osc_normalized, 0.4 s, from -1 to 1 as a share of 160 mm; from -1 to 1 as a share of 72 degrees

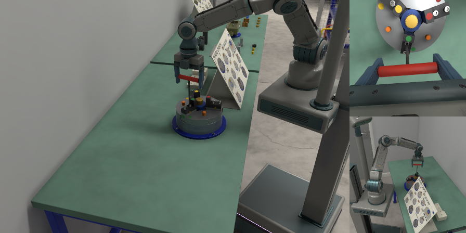R 370 450 1077, -1 1 -100, -98 -18 1, 95. Base. Camera -357 1366 1679, 56 -62 -55, -76 -65 -4

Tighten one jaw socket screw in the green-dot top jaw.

[-0.005, 0.000, 0.065, -0.001, -0.001, 0.101, -0.55, 0.000, 0.000, 0.000]
